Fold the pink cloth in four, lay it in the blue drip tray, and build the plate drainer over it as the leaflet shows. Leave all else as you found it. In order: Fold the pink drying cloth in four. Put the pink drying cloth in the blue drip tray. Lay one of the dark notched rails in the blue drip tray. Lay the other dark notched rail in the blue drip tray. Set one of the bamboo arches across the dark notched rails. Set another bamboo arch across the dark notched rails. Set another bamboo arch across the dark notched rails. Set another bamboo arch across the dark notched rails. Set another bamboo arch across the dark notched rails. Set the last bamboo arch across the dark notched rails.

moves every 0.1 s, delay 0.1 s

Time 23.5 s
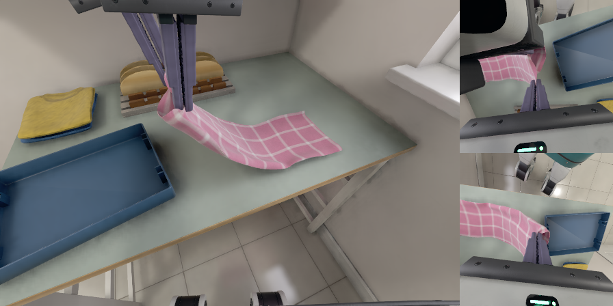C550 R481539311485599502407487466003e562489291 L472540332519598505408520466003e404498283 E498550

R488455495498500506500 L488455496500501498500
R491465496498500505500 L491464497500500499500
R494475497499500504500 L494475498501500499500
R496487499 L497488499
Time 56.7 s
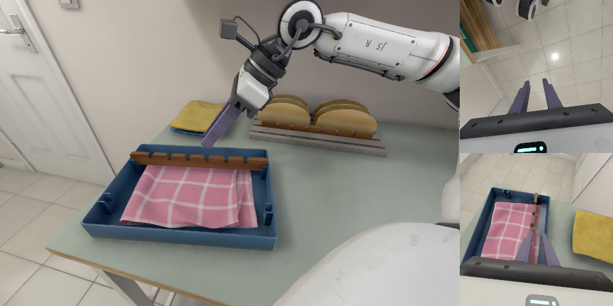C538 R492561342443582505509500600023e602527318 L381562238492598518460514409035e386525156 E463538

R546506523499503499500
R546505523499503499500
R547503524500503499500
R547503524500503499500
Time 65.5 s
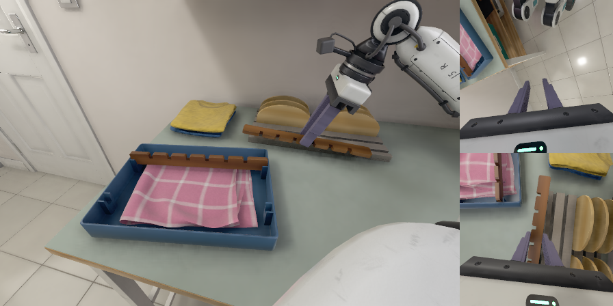C538 R544568351469594513525495597031e616544304 L392557254521589540454545423035e385526158 E463538

R455488477500492501500 L517493524511507488500
R454486480499490501500 L516492524512507488500
R454485482499489500500 L517492524512507489500
R454485483499489500500 L516492523511507489500
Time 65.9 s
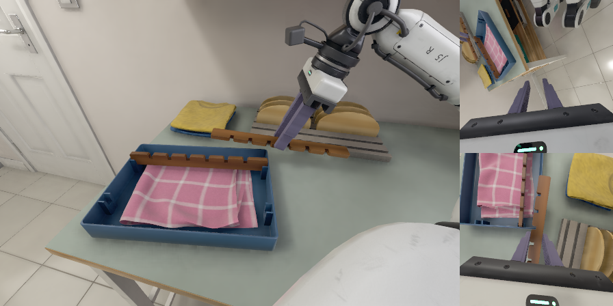C538 R524562342468594508511495599031e608533313 L399554264540576551456565437035e384527160 E463538

R454485483499489500500 L516491523511507488500
R454484484499488500500e469466519 L517491523512506488500
R455483485499488499500e466466517 L516491523512506488500
R455483485499488499500e463469515 L516491522511507488500
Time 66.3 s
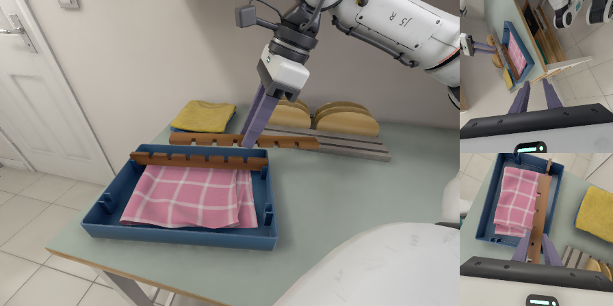C538 R504555334469595501494497600031e594518322 L407550275558558557464581454035e382528164 E463538

R455484484499487499500e460472513 L516491522511507488500e495501516
R455483485500487500500e458474510 L516490522512507488500
R456482485500487499500e456476508 L515490522512507489500
R456482485500486499500e453479506 L515491522511507489500
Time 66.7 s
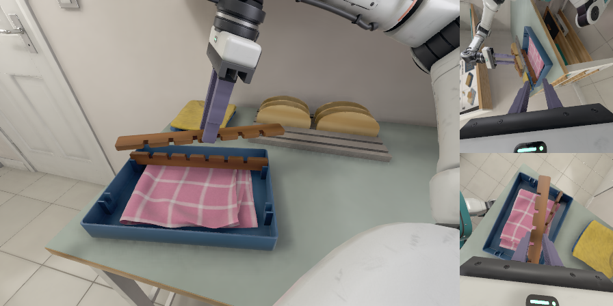C538 R484548327472596494474498596031e574505327 L414546284573536557475593473035e380530172 E463538

R457483486500485499500e453482502 L515490521511506488500
R461483487500486499500 L515490521511506488500
R469486490500489499500 L514490520511507488500
R479490494500492499500 L513491519510506489500
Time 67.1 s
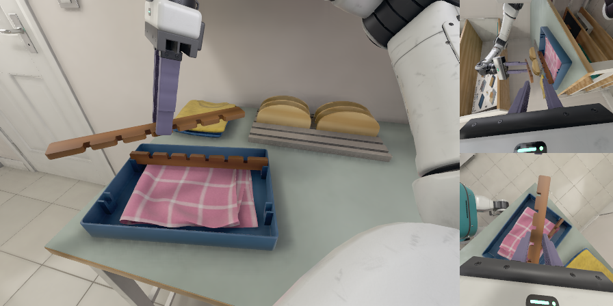C538 R467541322477597488454500589031e555498327 L420541294584513553491599491035e378535184 E463538

R489495497500496500500 L511493515508504492500
L508495510506503494500
L504498505
L501500501501500499500
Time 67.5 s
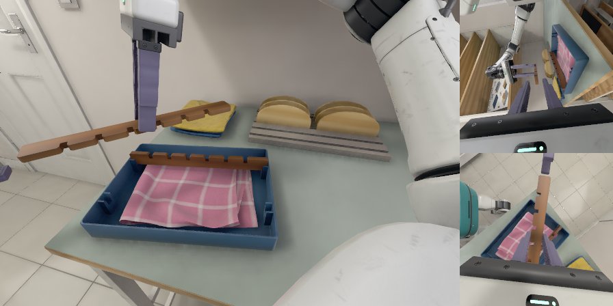C538 R464539321477597487451500587031e551498327 L424539299587500549500600500035e377539191 E463538

hold
hold
L509500506
L519501512500501500500
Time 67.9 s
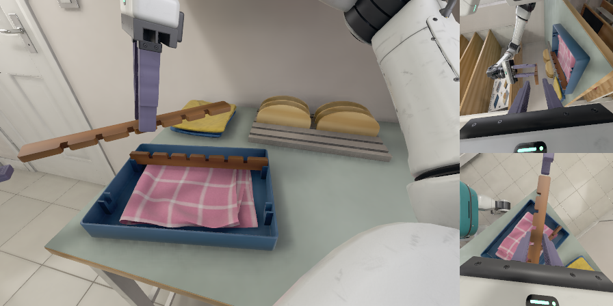C538 R464539321477597488451500587031e551498327 L425539299587500550500600500035e378539192 E463538

L522501513
L520501512
L519500511e500496509
L519500510
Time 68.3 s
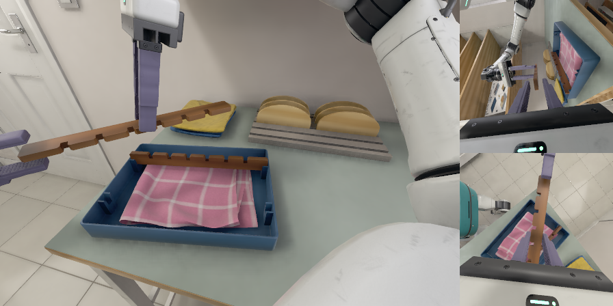C538 R464539321477597488451500587031e551498327 L434540305587500549500600500035e378539197 E463538

L518500509
L515501508
L509500505
hold
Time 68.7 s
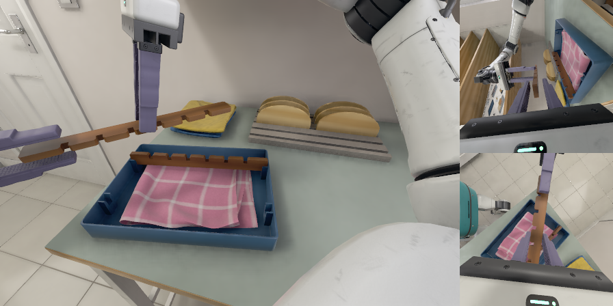C538 R464540321477597488451500587031e551498327 L441540308587500548500600500035e378539200 E463538

hold
L499500500501500501466
hold
L500499500500500500500
hold
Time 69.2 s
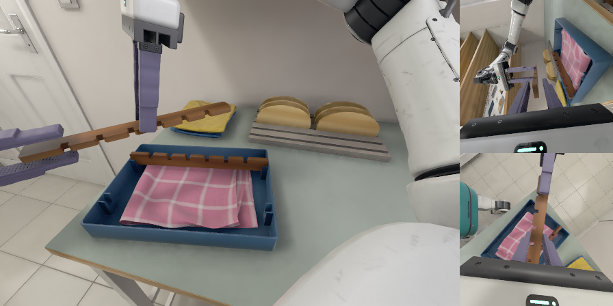C538 R464540321477597488451500587031e551498327 L441540308587500549499600501035e378539200 E463538

hold
hold
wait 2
R500500500500500500517
hold
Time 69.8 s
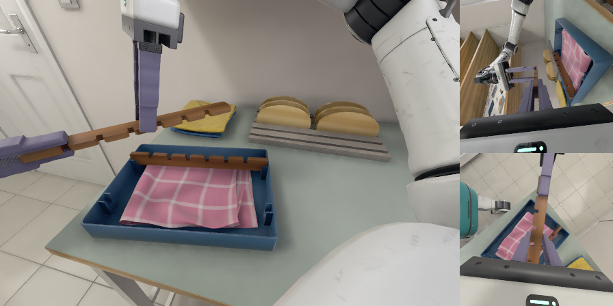C538 R464540321477597487451500587031e551498327 L441540308587500549500600501010e378539200 E463538

hold
L500500500
hold
hold
R500494500
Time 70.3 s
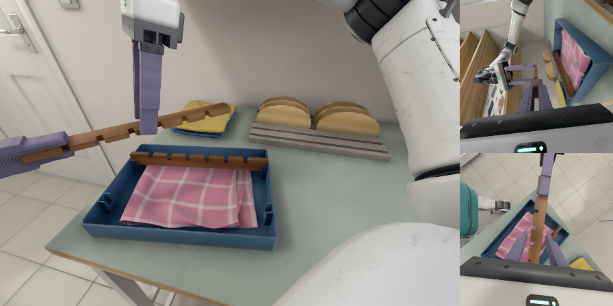C538 R464540321477597487451500587048e551498327 L441540308587500549499600500010e378539200 E463538

R500482500
R500474500
R500474500
R500481500500500500482 L500500500498500499500
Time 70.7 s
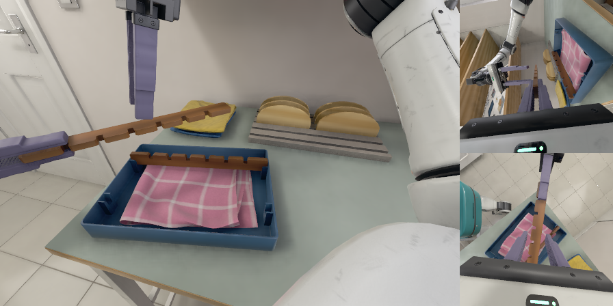C538 R465530321477597487451500587048e549495325 L441540308587500549500600501010e378539200 E463538

R500492500500500501500 L500500500495500497500
R500498500499500502500 L500500500492500495500
R499500500498500503500 L500500500488500493500
R499500500498500503500 L500500500486500492500
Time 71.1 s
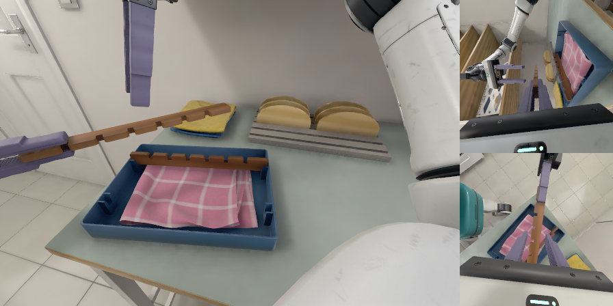C538 R464528321475596486451500587030e549495325 L441540308587500549507599488010e378538200 E463538

R499500499498500503500 L500500500485500491500
R499500499498500503500 L501500500485500491500
R499500500498500504500 L501500500485500492500
R499500500498500504500 L500500500485500492500
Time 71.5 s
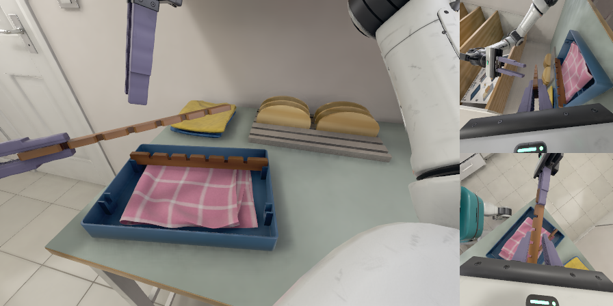C538 R464528321470594483451500587030e552496326 L441540308587500549519592465010e379536200 E463538

R499500500498500503500 L500500500485500492500
R499500500498500503500 L500500500485499491500
R499500500498500503500 L500500500485499491500
R500500499498500503500 L500500500486500492500e501491501
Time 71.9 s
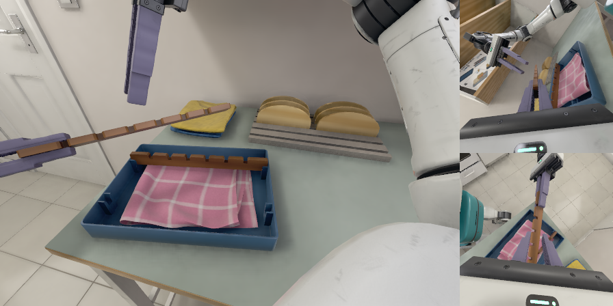C538 R463528321465592480451500587030e554498327 L441540308587500549531578445010e378534200 E463538

R500500499498500504500e508502501 L500500500486501492500
R499499500498500504500 L500499500485500491500
R499499500499500503500 L500500500485500491500
R499500500499500503500 L500500500485500492500
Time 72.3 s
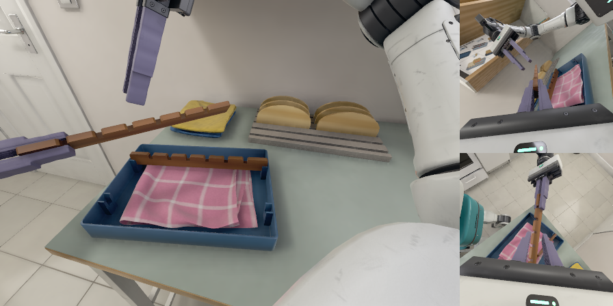C538 R463528321461589478451500587030e557500327 L441540308587500549540559430010e379531201 E463538

R499500500498500503500 L500500500485500492500
R499500500498500503500 L501500500486500492500
R499500500498500504500 L500500500486500491500
R500499499498500504500 L500500500485500491500
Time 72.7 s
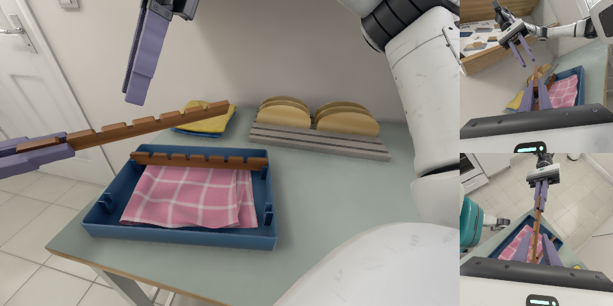C538 R463528321456586476451500587030e560502328 L441540308587500549546536419010e379529201 E463538

R500499499498500503500 L500500500485500492500
R499500500498500503500 L500500500486500492500
R499500500498500503500 L500500500486500492500
R499500500498499503500 L500500500488500493500
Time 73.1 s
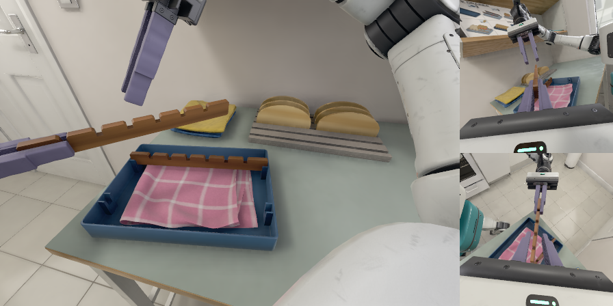C538 R462527320452583473451500587030e562504329 L441540308587500549549511413010e379527201 E463538

L500499500491500495500
R500500500499500501500 L500499500495500497500
L500500500498500498500
hold
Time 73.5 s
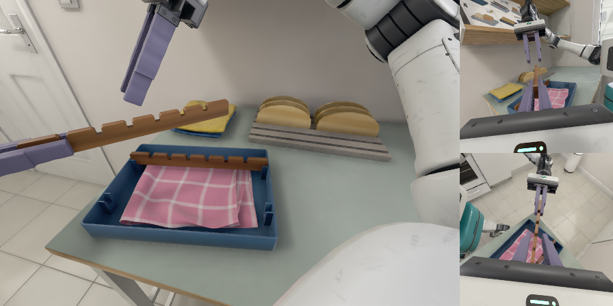C538 R462527320450582472451500587030e563505330 L441540308587500549549500413010e380526201 E463538

L500500500500500500500
hold
hold
hold
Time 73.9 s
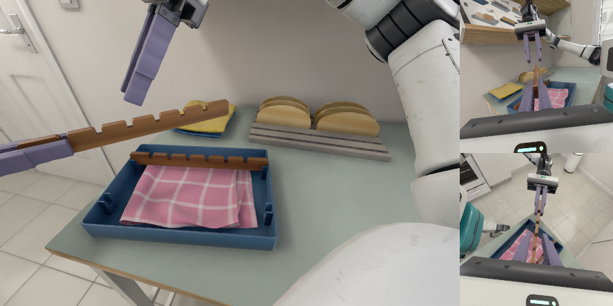C538 R462527320450582472451500587030e563505330 L441540308587501549549500413010e380526201 E463538

hold
R500500499
hold
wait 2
R501511501
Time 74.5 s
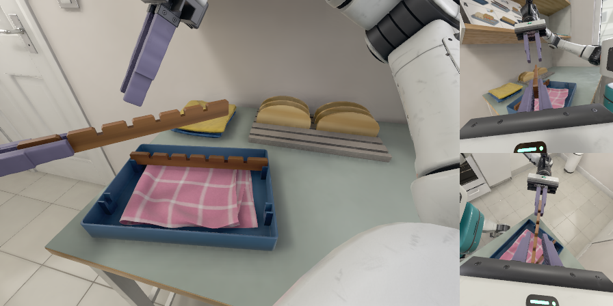C538 R462527320450582472451500587030e563505330 L441540308587501549549500413010e380526201 E463538

R502522502
R501525501500500501500
R500521500
R500512500
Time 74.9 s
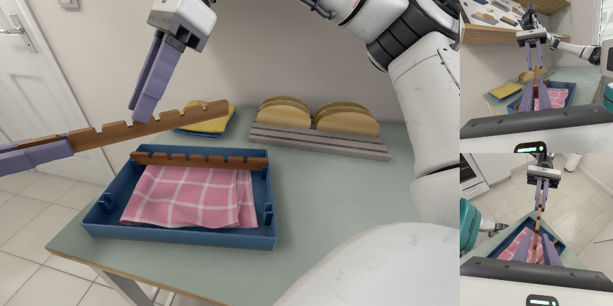C538 R463537321450582472451500587030e566510331 L441540308587501549549500413010e380526201 E463538

hold
hold
R500500500500500500470
hold
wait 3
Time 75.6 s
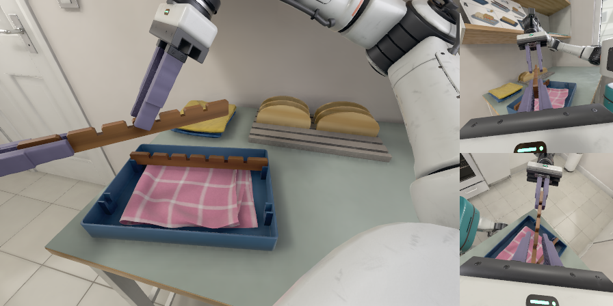C538 R463538321449582472451500587025e566510331 L441540308587501549549500413010e380526201 E463538

hold
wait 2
L500500500500500500525
hold
hold
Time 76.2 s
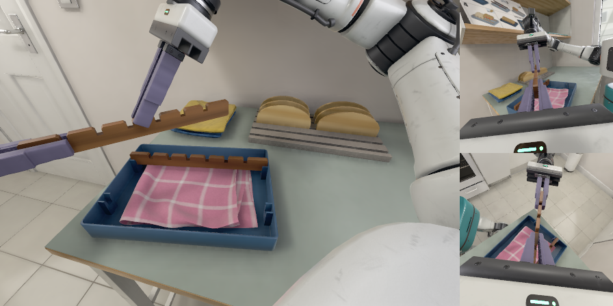C538 R463538321449581472451500587009e567510331 L441540308587501549549500413011e380526201 E463538

hold
hold
hold
L495500496
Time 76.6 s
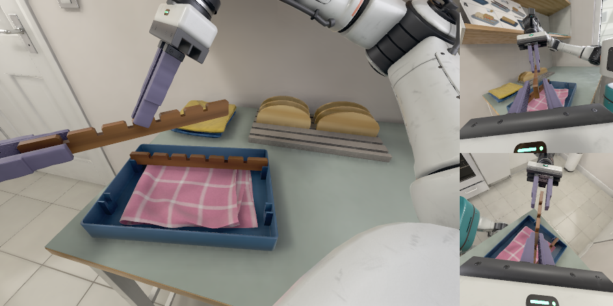C538 R463538321449582472451500587009e566510331 L441540308587501549549500413035e380526201 E463538

L485499491
L473498485
L465497480
L460497478e499498481
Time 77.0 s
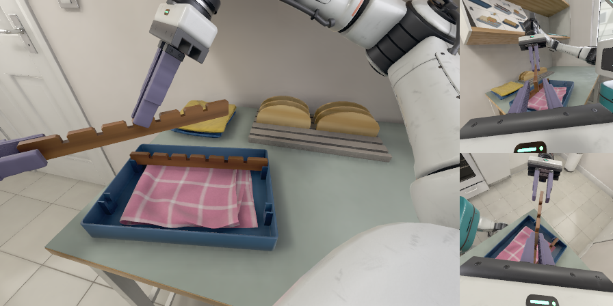C538 R463538321449581472451500587009e566510331 L430539302587501549549500413035e379527195 E463538

L459497477e499499485
R503503496500502499500 L459496477e499501487
R507510489500506499500 L460497477e499502490
R512517483500510499500 L465497480e500502492
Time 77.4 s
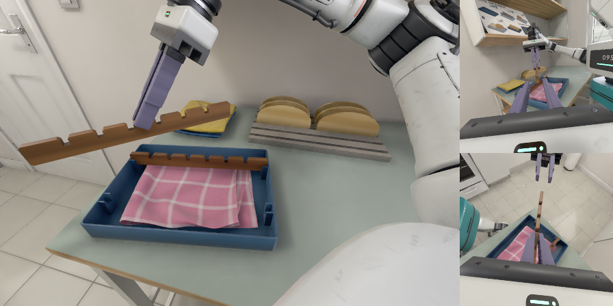C538 R464540318449582474455500589009e569510331 L412538292587501549549500413035e378527189 E463538

R517522479500513498500e528502492 L474498485e499502497
R520524478500516498500 L484499491e500501499
R521522481500517498500 L494499496
R520518486500516497500
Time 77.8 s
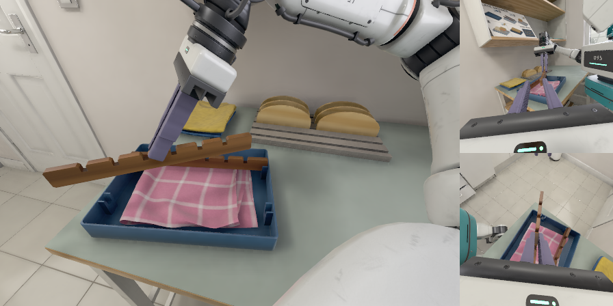C538 R472550309446583487477500597009e581511327 L404537287587501549549500413035e378527187 E463538

R516514490500516497500
R512511493500516497500 L500500501
R508509496500515498500
R505511498500512498500
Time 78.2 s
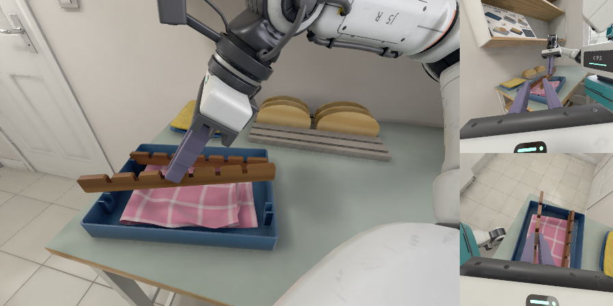C538 R478555306448585500501500600009e585510325 L404537287587501549549500413035e378527188 E463538

R503515498500507499500
R501514499
R501507500
hold
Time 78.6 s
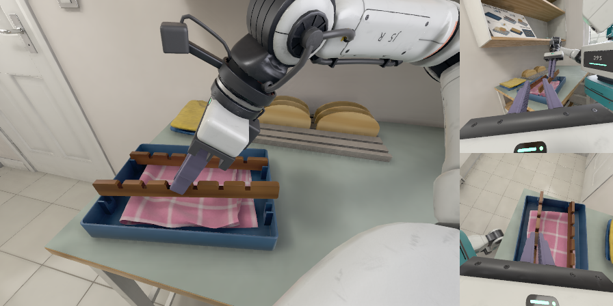C538 R479560306448586504507500600009e585511325 L404537288587501549549500413035e378527188 E463538

hold
hold
R499506500500500499500
R499513500
R497513500
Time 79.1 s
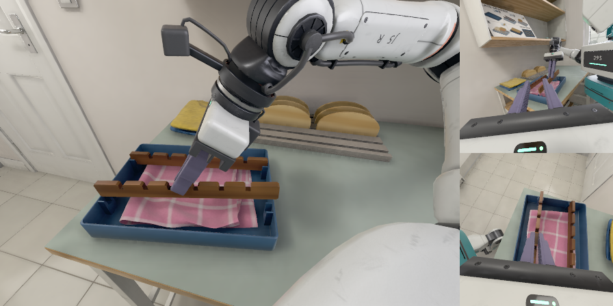C538 R479562306449586504507500600009e584512326 L404537288587501549549500413035e378527188 E463538

R496510500
R497509501500500502500e502502500
R500509501500500504500
R501508500500500505500
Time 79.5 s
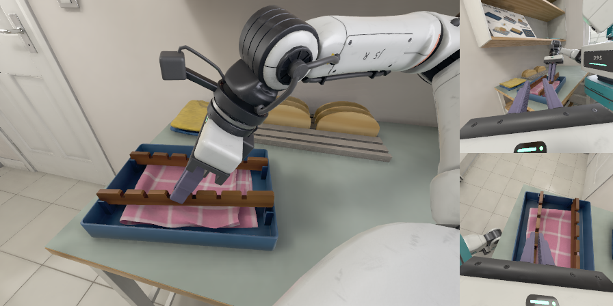C538 R477567306447585504507500600009e585513326 L404537288587501549549500413035e378527188 E463538

R501508500500500504500
R501505500
hold
R500501500
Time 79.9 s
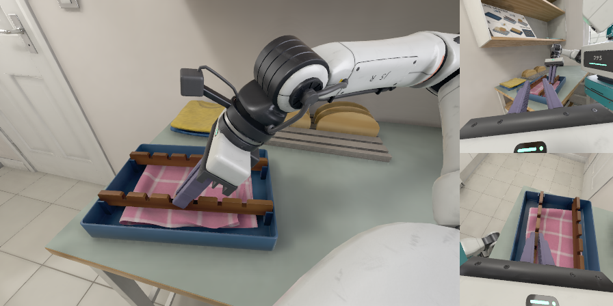C538 R478570306443582504507500600009e588516325 L404537288587501549549500413035e378527188 E463538

hold
R500501500500500499514
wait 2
R500500500500500500500
R500498500
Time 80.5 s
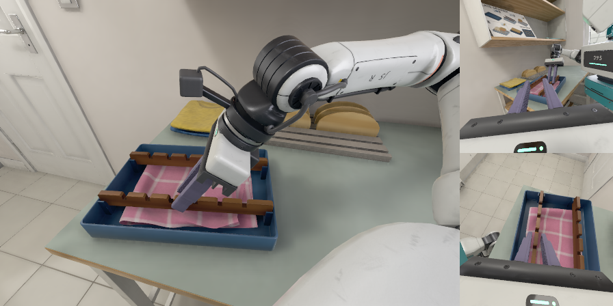C538 R478570306444582504507500600023e588516325 L404537288587501549549500413035e378527188 E463538

R500488500
R502478502
R511476510
R521481519500501501500
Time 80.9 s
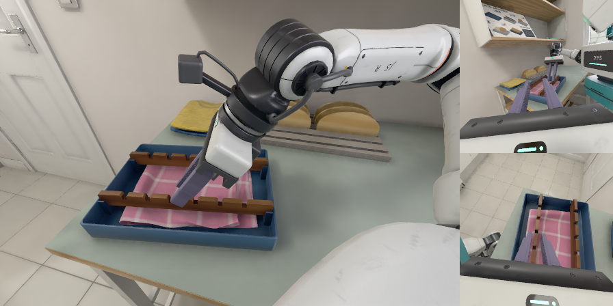C538 R479563307443582504507500600023e590516324 L404537288587501549549500413035e378527188 E463538

R531490527500501502500
R537497532
R539501534500501502500
R539500533501501502500
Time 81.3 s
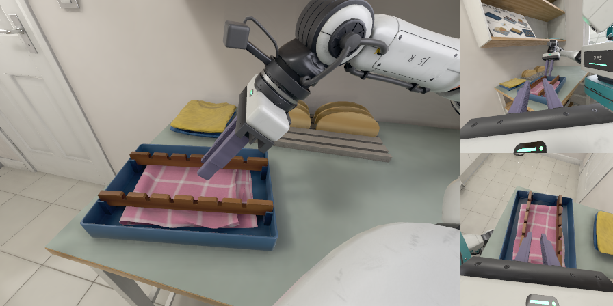C538 R493559319441581504508501600023e606530315 L404537288587501549549500413035e378527188 E463538

R540499532501501502500
R541499532501502502500
R542499531501502503500e517528475
R542498530501502503500e512525479
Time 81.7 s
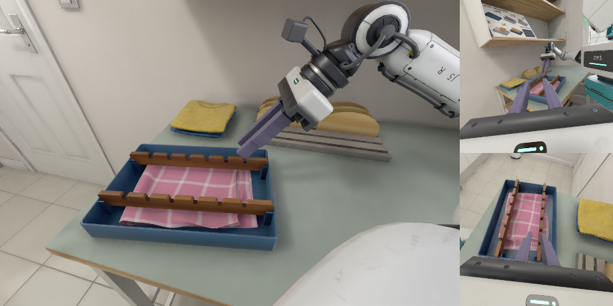C538 R511559333437578506510500599023e616543303 L404537288587501549549500413035e378527188 E463538

R542497530501502503500e508522483
R542497530501502503500
R542496529501503504500
R543495529501503504500
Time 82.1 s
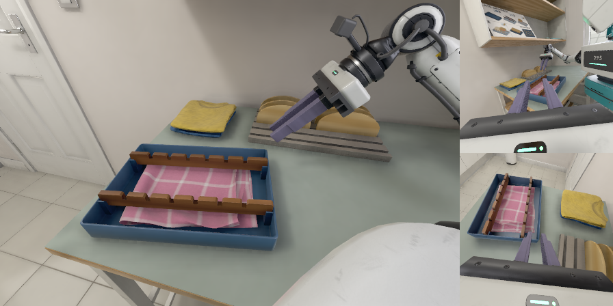C538 R530557346433573509513500599023e619552296 L404537288587501549549500413035e378527188 E463538

R543495529501503503500e501508495
R543496529501503503500e499506499
R543496529501503504500
R543496529501503504500
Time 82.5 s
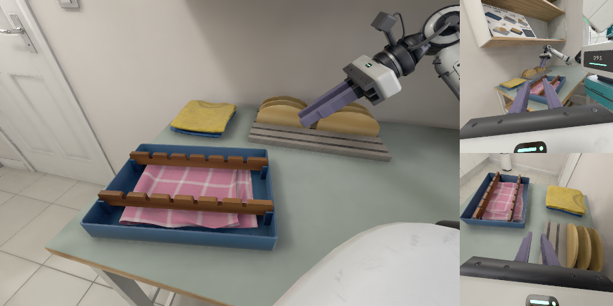C538 R549556358428568512517500599023e620554294 L404537288587501549549500413035e378527188 E463538

R543496529501503504500
R542496529502503504500e497494509
R542498529502503504500e496493510
R539500527501503504500e496489511
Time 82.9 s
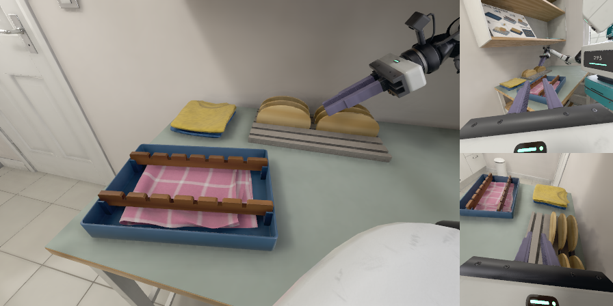C538 R568554371424562516520499598023e619552297 L404537288587501549549500413035e378527188 E463538

R530503521500504504500e497492508
R520506514500504503500
R510505508
hold
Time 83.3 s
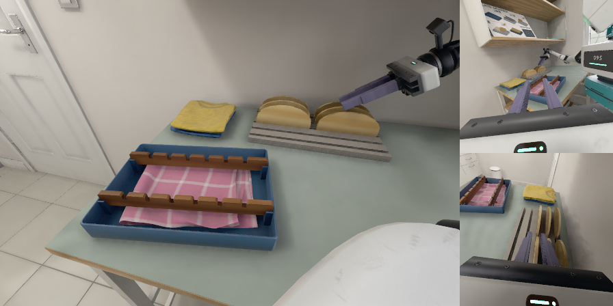C538 R580556378420557520524500597023e618549299 L404537288587501549549500413035e378527188 E463538

R500500501
hold
R500501500
R500507500
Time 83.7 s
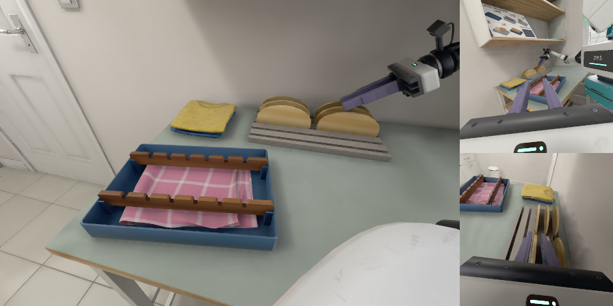C538 R580556379421558520525500597023e618549299 L404537288587501549549500413035e378527188 E463538

R500515500
R500520501
R500522500
R500519500501500501500
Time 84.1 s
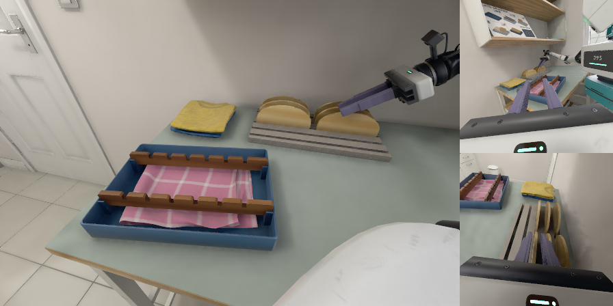C538 R580563379421558520525500597023e619552297 L404537288587501549549500413035e378527188 E463538

R501515500
R501509500500500500500
hold
hold
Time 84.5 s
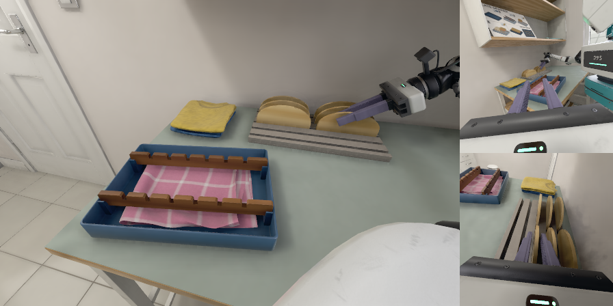C538 R580568379421557520525500597023e619553295 L404537288587501549549500413035e378527188 E463538

R500500500500500500477
hold
hold
hold
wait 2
